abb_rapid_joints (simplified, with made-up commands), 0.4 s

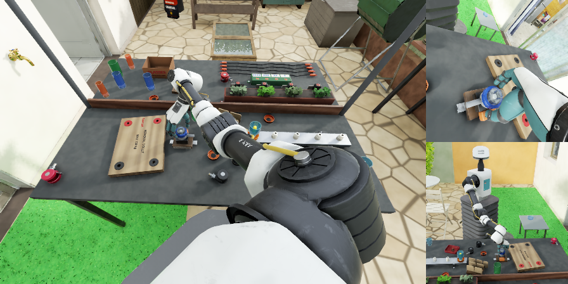R joints 47 18 47 49 -103 -99, 529 -303 897, 0 0 -100, -5 100 0, 62, tips 15 8 124, 24 85 126, 6 85 125, -10 40 66, -21 39 59. Torso joints 437. Base. Head -43 54. Camera 47 -54 1530, 43 -40 -81, -68 -73 0
MoveAbsJ [46.7,18.0,46.8,48.5,-102.9,-99.5], v10, fine, tool0;
g_MoveTo 61.7;
Set_thumb [14.8,8.4,124.5];
Set_index [23.5,85.0,125.7];
Set_middle [6.3,85.4,125.2];
Set_ring [-9.8,39.8,65.6];
Set_little [-21.2,39.0,59.4];
Set_torso [436.9];
Set_base [0.0,0.0,0.0];
Set_head [-43.0,54.0];

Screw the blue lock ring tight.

MoveAbsJ [50.7,16.8,38.1,45.2,-102.3,-107.7], v100, fine, tool0;
g_MoveTo 62.3;
Set_thumb [14.9,7.7,124.3];
Set_index [23.5,85.7,125.9];
Set_middle [6.2,85.6,124.9];
Set_ring [-9.8,40.0,64.9];
Set_little [-20.9,39.0,59.4];
Set_base [0.1,0.1,0.0];
